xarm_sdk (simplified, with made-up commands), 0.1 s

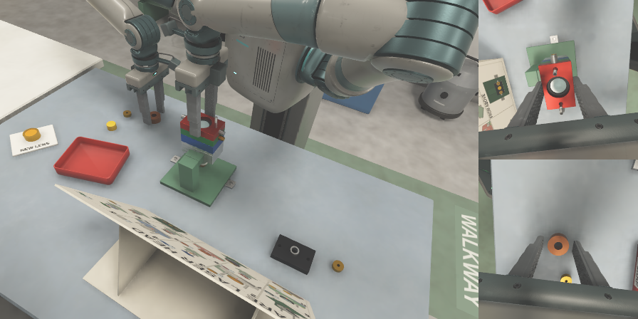R 384 -165 872, 0 0 -100, 96 29 0, 56. L 420 96 1027, 0 0 -100, -96 -29 0, 55. Camera 791 497 1495, -54 -41 -73, -68 73 9
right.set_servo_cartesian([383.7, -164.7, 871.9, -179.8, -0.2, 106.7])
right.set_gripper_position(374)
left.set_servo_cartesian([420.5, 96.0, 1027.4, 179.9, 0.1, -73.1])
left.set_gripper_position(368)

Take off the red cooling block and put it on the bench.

right.set_servo_cartesian([383.7, -164.5, 871.7, -179.9, -0.2, 106.7])
left.set_servo_cartesian([420.3, 96.4, 1030.2, 179.9, 0.2, -73.1])
left.set_gripper_position(302)
